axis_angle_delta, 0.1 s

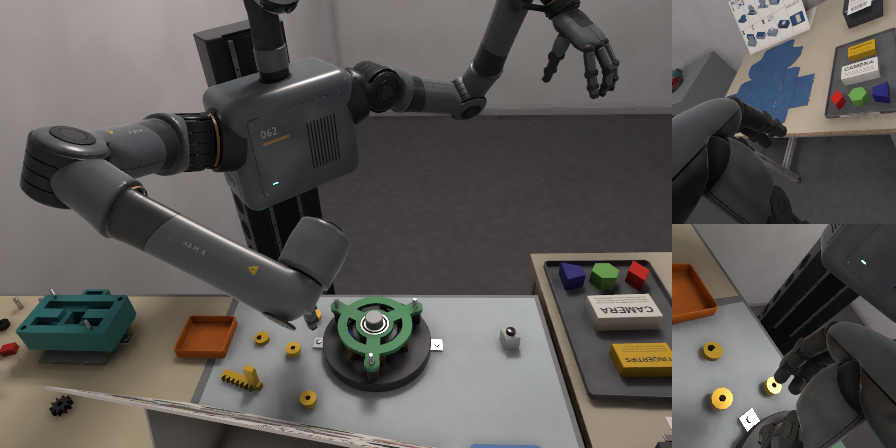R 421 -172 105, 2 1 -100, -97 23 -2, 40, tips 17 18 123, 26 75 124, 6 75 125, -13 40 67. L 370 504 282, 0 0 -100, -100 0 0, 96, tips 17 13 122, 29 -106 123, 6 -107 125, -18 -107 121. Base. Camera 941 -355 663, -73 36 -58, 52 85 -12

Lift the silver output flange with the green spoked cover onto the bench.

right position: 2.5 4.1 0.3; rotation: 0.04 0.01 -1.00 12.0; gripper: 4.0; thumb: 0.0 0.0 0.0; index: 0.0 0.0 0.0; middle: 0.0 0.0 0.0; ring: 0.0 0.0 0.0
left position: 0.1 0.0 0.0
base: 0.0 0.0 0.0
